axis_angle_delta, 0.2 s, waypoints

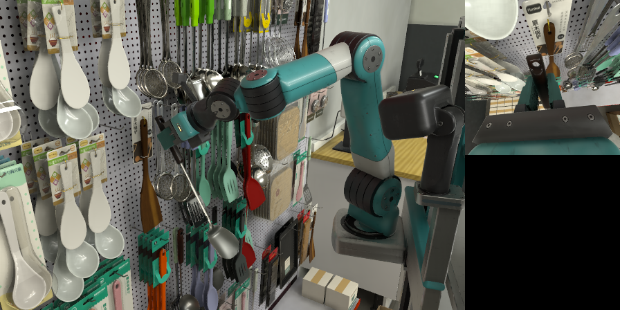R 682 95 1410, 78 -23 -58, -28 -96 0, 20. Camera 296 912 1717, 26 -89 -36, -96 -28 0

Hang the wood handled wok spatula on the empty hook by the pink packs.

position: 0.9 1.8 0.2; rotation: 0.27 0.96 0.04 0.8; gripper: 0.0
